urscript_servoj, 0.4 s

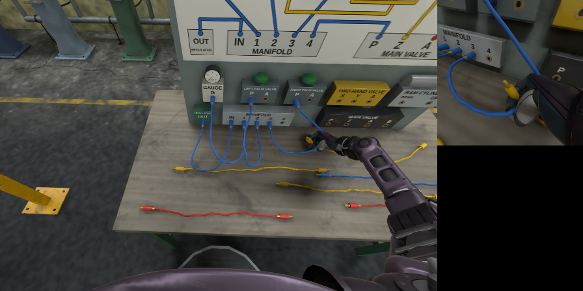R joints 28 47 -33 56 104 -41 -23, 541 -324 832, 4 52 -85, 100 -1 4, 0, tips 13 38 84, 16 42 92, 6 38 52, -8 36 47, -18 35 42. Torso joints 737. Base. Head 2 56. Camera 120 7 1446, 56 1 -83, 3 -100 0
servoj([0.4968, 0.8227, -0.5799, 0.9710, 1.8165, -0.7163, -0.4060])
rq_move(255)
set_thumb([0.013, 0.038, 0.084])
set_index([0.016, 0.042, 0.092])
set_middle([0.006, 0.038, 0.052])
set_ring([-0.008, 0.036, 0.047])
set_little([-0.018, 0.035, 0.042])
set_torso([0.737])
set_base([0.000, 0.000, 0.0000])
set_head([0.0273, 0.9780])

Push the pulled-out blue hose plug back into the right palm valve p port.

servoj([0.4696, 0.7864, -0.5352, 0.8984, 1.8783, -0.7207, -0.4675])
rq_move(96)
set_thumb([0.011, -0.008, 0.104])
set_index([0.013, 0.085, 0.105])
set_middle([0.005, 0.037, 0.060])
set_ring([-0.008, 0.034, 0.054])
set_little([-0.018, 0.033, 0.048])
set_base([0.000, 0.000, 0.0003])
